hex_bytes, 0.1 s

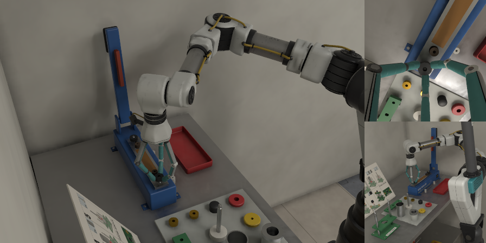R -77 814 894, 1 100 0, 91 -1 42, 20, tips 0 -17 199, 14 9 199, -13 8 199. Base. Camera 918, -1 57 82, 100 1 0

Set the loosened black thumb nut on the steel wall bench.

8038057C1800800800F7D8008008008137FF801800800800800800800
